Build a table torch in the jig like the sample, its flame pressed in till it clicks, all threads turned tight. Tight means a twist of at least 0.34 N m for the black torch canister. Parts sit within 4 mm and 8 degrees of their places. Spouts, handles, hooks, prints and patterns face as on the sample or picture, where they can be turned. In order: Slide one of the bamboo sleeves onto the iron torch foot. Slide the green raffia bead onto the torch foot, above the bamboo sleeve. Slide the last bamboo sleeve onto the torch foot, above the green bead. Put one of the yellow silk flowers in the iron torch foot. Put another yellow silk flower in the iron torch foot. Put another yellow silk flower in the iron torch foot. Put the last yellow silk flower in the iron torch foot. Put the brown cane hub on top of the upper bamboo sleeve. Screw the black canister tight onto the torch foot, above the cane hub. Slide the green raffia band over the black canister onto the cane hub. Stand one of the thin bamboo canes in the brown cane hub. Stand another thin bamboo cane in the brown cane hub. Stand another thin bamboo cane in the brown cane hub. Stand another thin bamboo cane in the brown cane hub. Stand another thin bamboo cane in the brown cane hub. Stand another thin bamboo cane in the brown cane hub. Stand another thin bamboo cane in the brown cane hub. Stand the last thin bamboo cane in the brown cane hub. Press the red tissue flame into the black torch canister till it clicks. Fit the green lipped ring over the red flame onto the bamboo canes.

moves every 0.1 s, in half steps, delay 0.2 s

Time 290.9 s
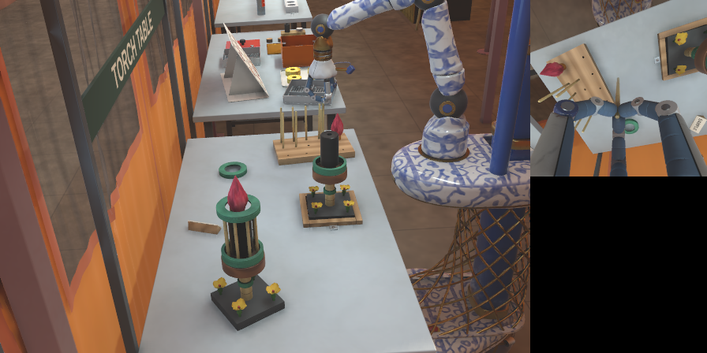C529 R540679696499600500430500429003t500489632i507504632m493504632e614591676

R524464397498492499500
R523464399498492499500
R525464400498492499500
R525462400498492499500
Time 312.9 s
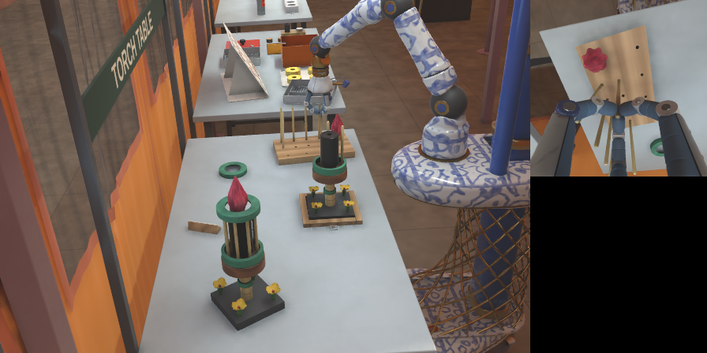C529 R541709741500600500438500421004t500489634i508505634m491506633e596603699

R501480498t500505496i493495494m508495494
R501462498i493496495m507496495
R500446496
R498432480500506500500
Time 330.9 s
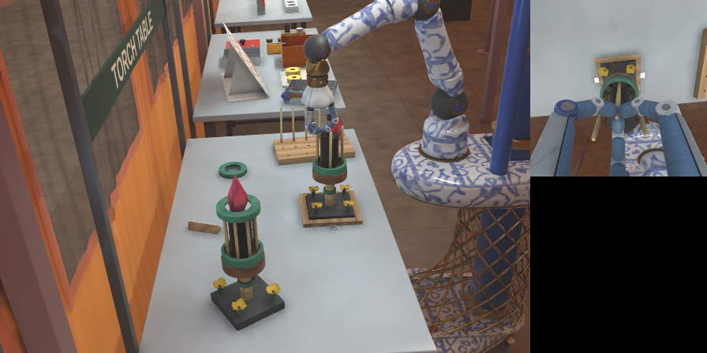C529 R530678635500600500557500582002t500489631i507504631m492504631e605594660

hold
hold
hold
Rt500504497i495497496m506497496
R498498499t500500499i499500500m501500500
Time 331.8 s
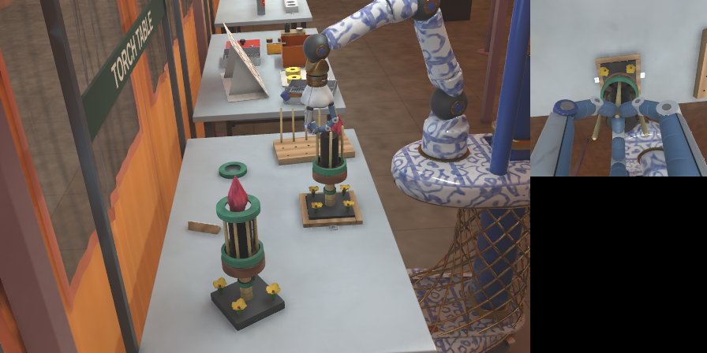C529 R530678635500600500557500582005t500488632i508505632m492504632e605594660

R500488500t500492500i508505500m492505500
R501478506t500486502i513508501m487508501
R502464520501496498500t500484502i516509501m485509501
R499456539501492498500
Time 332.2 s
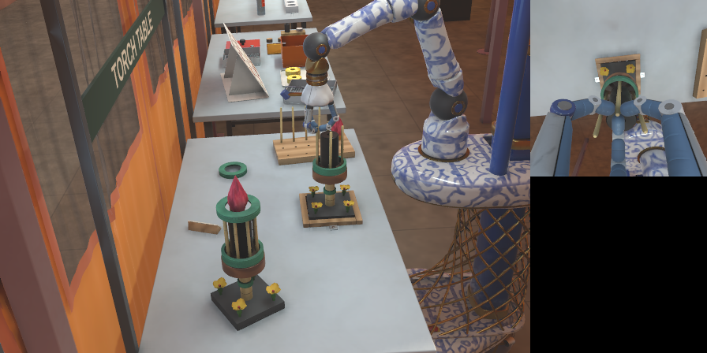C529 R530676635500600500557500582012t500484632i511506632m488506632e605594660

R499474570500488500500
R497496595500484500500m497502500
R497514607500480500500t500500499i501501500
R497526607501480498500
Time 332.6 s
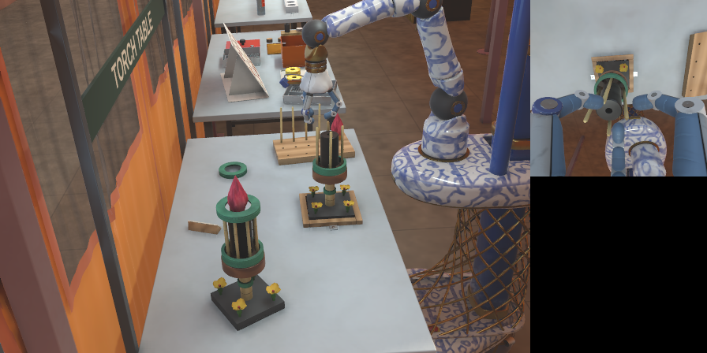C529 R530670643501600500552500585045t500469634i526515633m474515633e608593663

R499530608501480498500
R498532609500480500500
R499532608502480501500
R499530608503480499500
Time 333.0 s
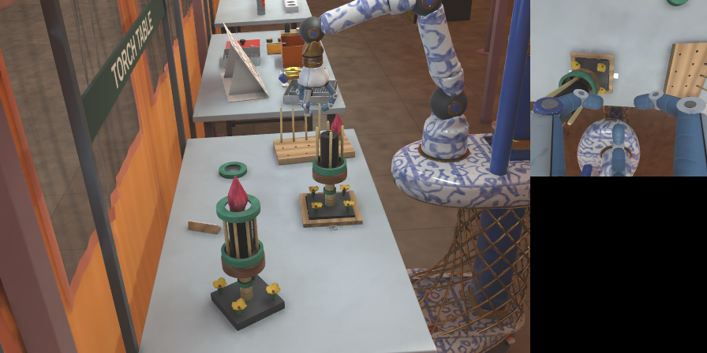C529 R529674665501600499540500592047t500468633i527516633m473516633e608592668

R500530606503480499500
R499530608500482500500
R497532607500482500500
R497530607502480501500
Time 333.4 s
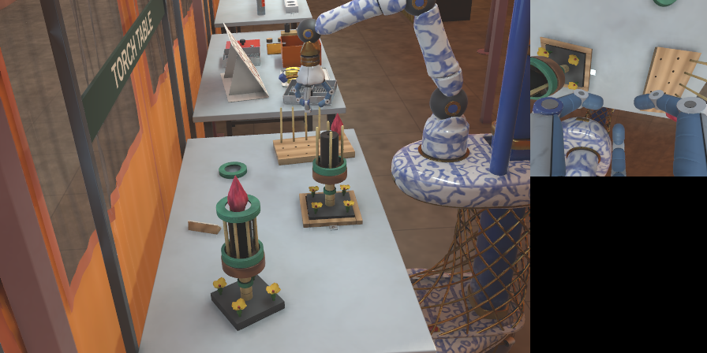C529 R529681688501600500526500597047t500469633i527516633m473516633e605594673

R496530608502480501500
R499530608502480501500
R499532608500480500500
R499530608502480501500
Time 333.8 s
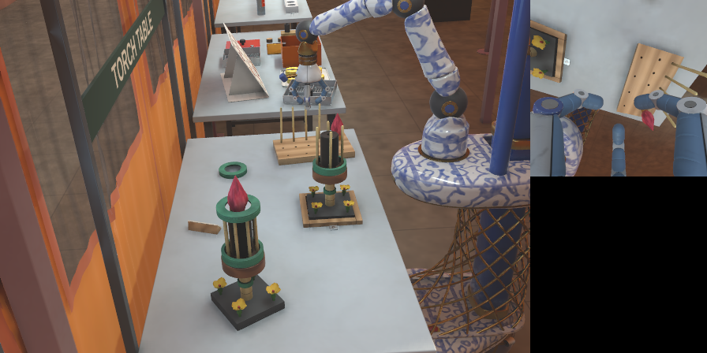C529 R528687711500600499512501599047t500469633i527516633m473516633e598597680

R497530607502482501500e470532559
R498528602502482501500
R498526591502484501500
R498522574502486501500
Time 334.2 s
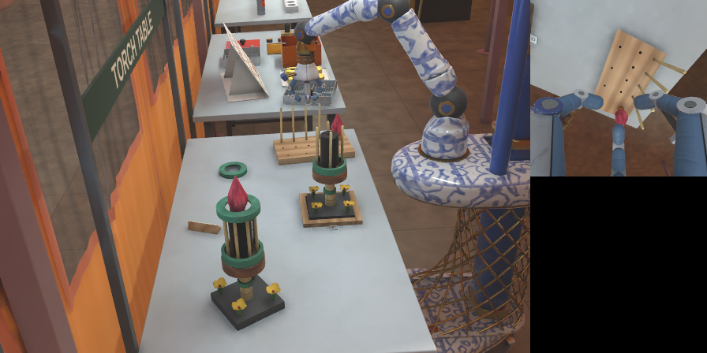C529 R527694733500600499498501600047t500469633i527516633m473516633e591603691

R499514551502490501500
R500510533500494500500
R500504514
hold
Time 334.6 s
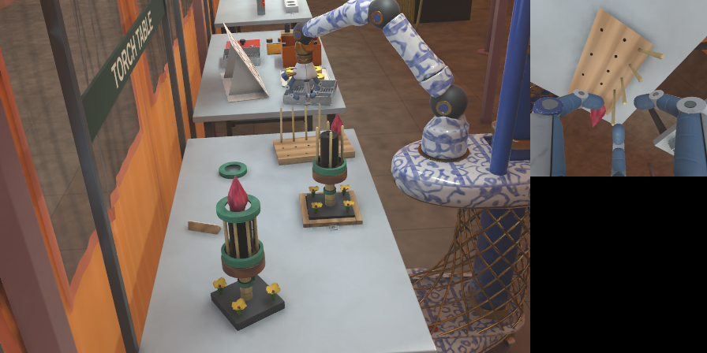C529 R527699750500600499487501599047t500469633i527516633m473516633e587610700

hold
hold
R499510502t500502500i497499500m503499500
R499520502t500504500i495497500m505497500
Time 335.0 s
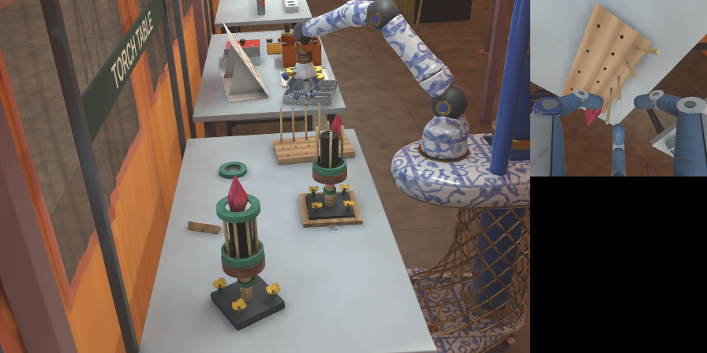C529 R527699751500600499486501599047t500469633i527516633m473516633e586611701

R501532503
R502540501t500504500i496497500m505497500
R500536500t500506500i495497500m505497500
R500526500m505497500
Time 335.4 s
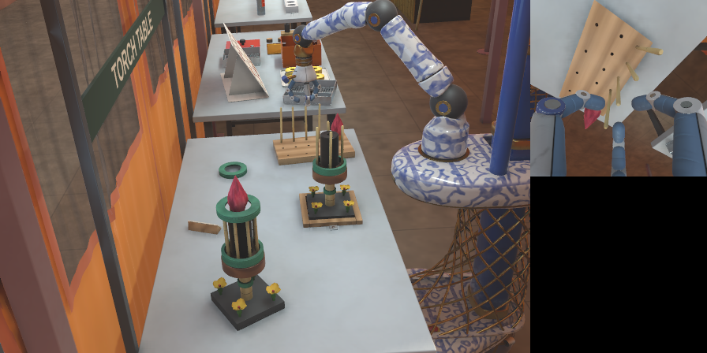C529 R527703752500600499487501599039t500472633i524514633m476514633e585612702

R500514500t500504500i495497500m505497500
R500504500t500503500i495497500m505497500
Rt500503500i495497500m505497500
Rt500504500i495497500m505497500
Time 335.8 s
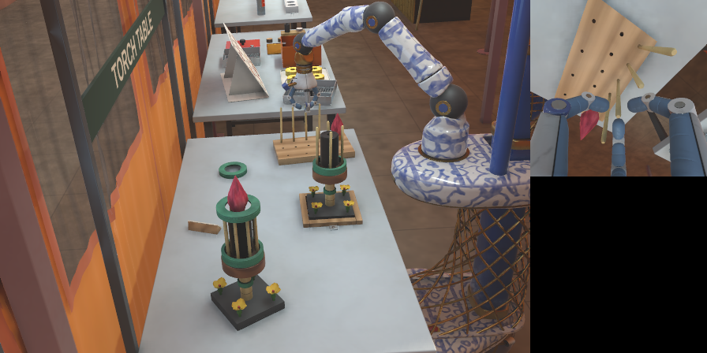C529 R527709752500600499487501599027t500477633i519511633m482510633e584613703

Rt500504500i495497500m505497500
Rt500505500i495497500m505497500
Rt500505499i495497499m505497499
Rt500505499i495497499m505497499
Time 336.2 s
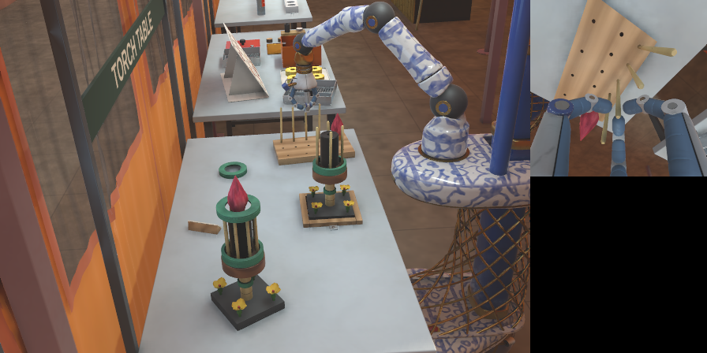C529 R527709752500600499487501599015t500482633i513507633m488507633e584613703

Rt500505500i495497500m505497500
Rt500499500i499500500m501500500
Rt500501498i497499497m503499497
R500500500t500504496i495497494m505497494
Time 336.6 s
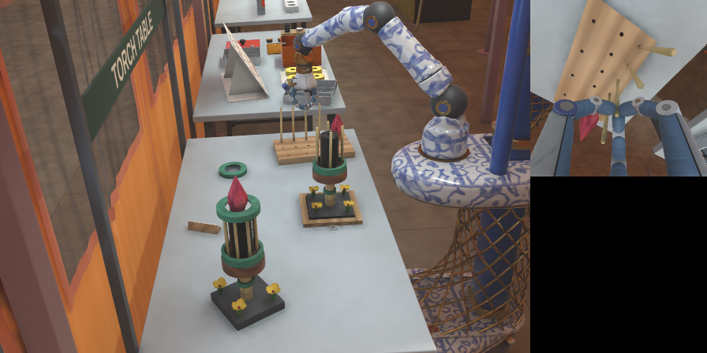C529 R527709752500600499487501599004t500487633i508504633m493504633e584613703

R500492500t500506496i493496494m507496494
R498478499
R499460497t500504498i494497496m506497496
R499446494
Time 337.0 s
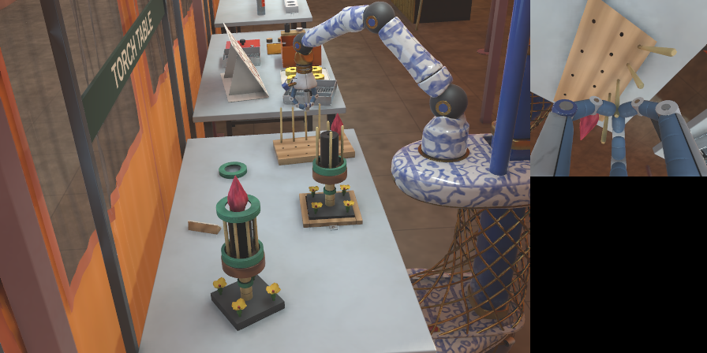C529 R527708752500600499487501599003t500487632i507504632m493504632e584613703

R500438474
R498438450i494496496
R495448421500498500500
R494460404
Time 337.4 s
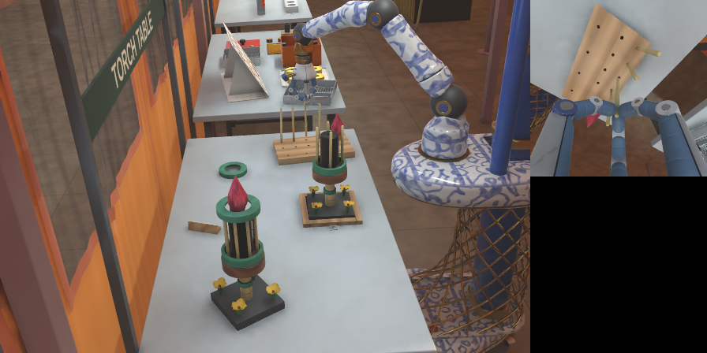C529 R526698750500600499487501599003t500487632i507504632m493504632e586610700

R493468397501498498500
R493468394
R489468392500498500500
R488468394
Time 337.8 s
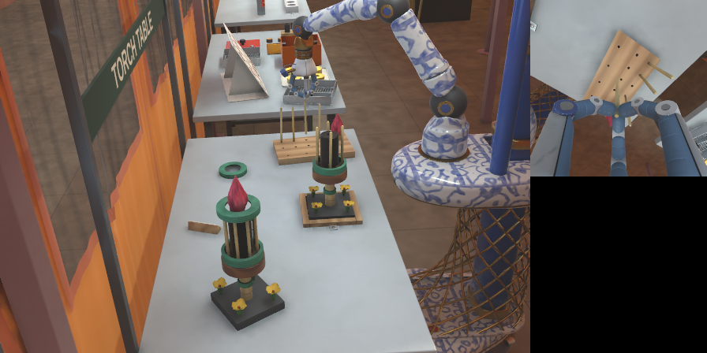C529 R525689731500600500485500599003t500487632i507504632m493504632e592602689

R485468396
R482468397498498499500
R480468396
R482468397
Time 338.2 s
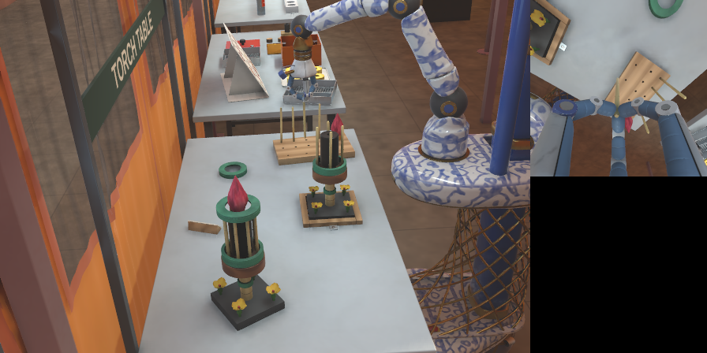C529 R523682709500600501485499599003t500487632i507504632m493504632e597597680

R483470395
R482470397499498502500
R482468397
R485468396
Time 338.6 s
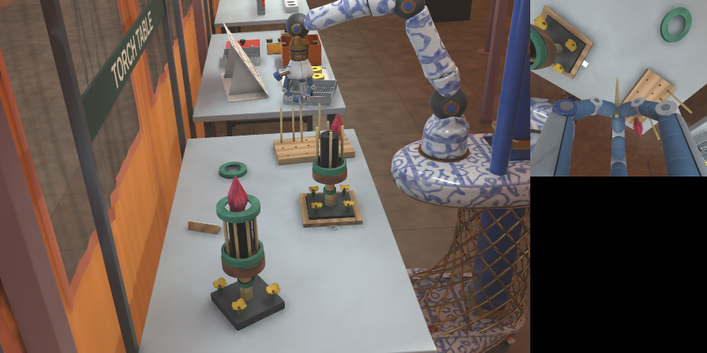C529 R520676687500600501483499599003t500487632i507504632m493504632e599596674

R488468394498498499500
R493468394
R501468397
R509468395499498502500
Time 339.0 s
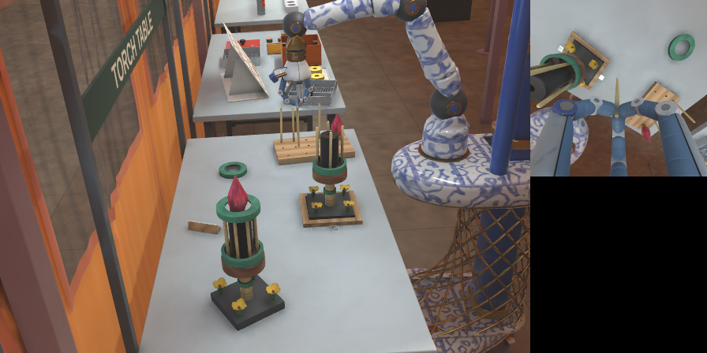C529 R517669664500600501482499598003t500487632i507504632m493504632e598596668

R518468396
R526470398
R531472409
R536478423498498499500
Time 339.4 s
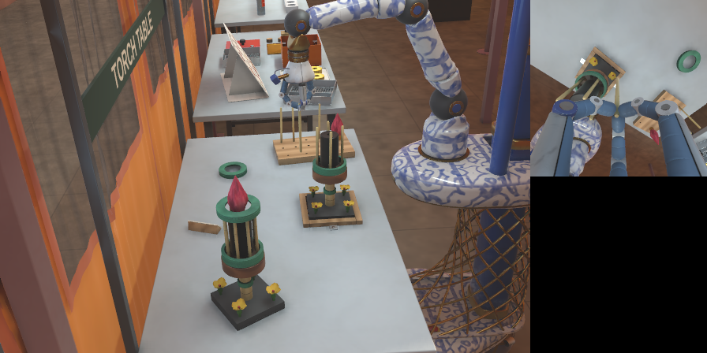C529 R518662642500600501481499598003t500487632i507504632m493504632e598597662

R542490455
R544502485
R536508506
R523508512
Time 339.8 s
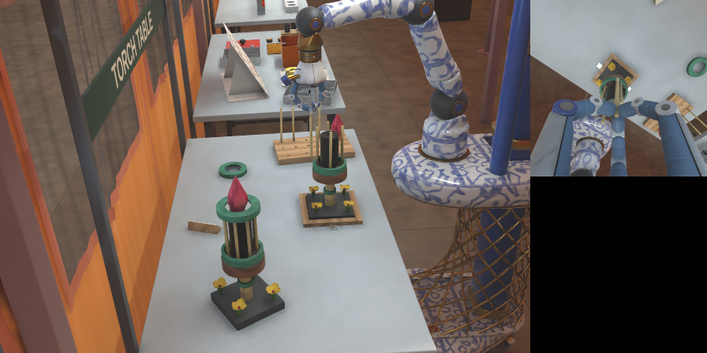C529 R526658627500600501480499598003t500487632i507504632m493504632e602596658

R510506511
hold
hold
hold
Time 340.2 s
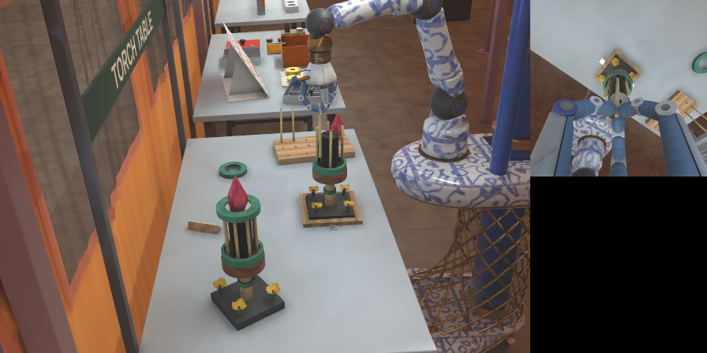C529 R532659628500600500480500598003t500487632i507504632m493504632e607593660

R502508501
R502516504
R501526506
R501534506
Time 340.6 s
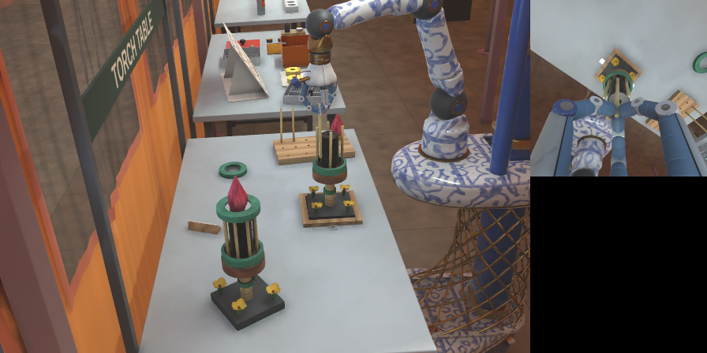C529 R532661629500600500480500598003t500487632i507504632m493504632e607593660

R501534503
R500528500
R498524499
R498522499
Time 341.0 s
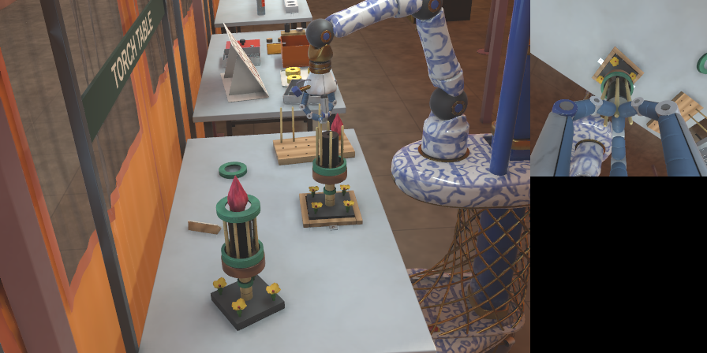C529 R532667629500600500480500598003t500487632i507504632m493504632e607593660

R498520499
R500518500
R500516500
R500512500
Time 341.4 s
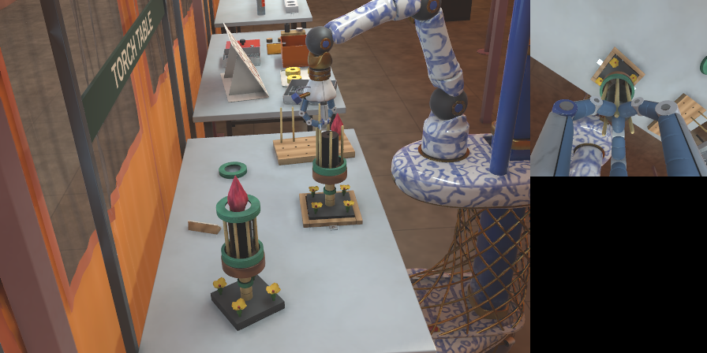C529 R532672629500600500480500598003t500487632i507504632m493504632e606594660

R500506500
Ri495495495m506498496
R500502500
hold
